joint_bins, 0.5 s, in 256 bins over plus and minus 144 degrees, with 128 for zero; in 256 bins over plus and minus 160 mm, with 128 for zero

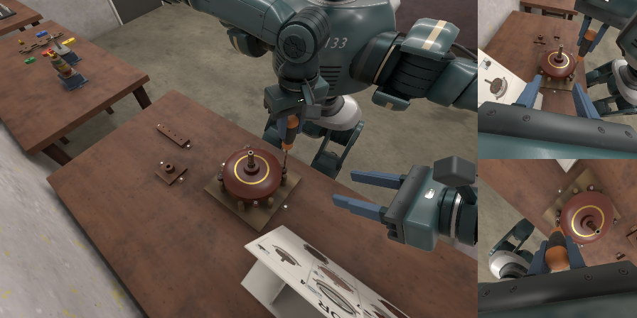R joints 127 4 -96 104 -55 79 36, 291 70 242, 0 0 -100, 86 -52 -1, 29. L joints 105 83 -93 112 -33 73 -70, 369 235 272, -1 -84 -54, -100 6 -7, 54. Torso joints 378. Base. Camera 604 220 623, -39 -41 -82, -64 77 -8

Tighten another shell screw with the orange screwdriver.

139 126 119 128 139 119 176 1 128 128 128 128 128 128 128 126 128 128 128 128
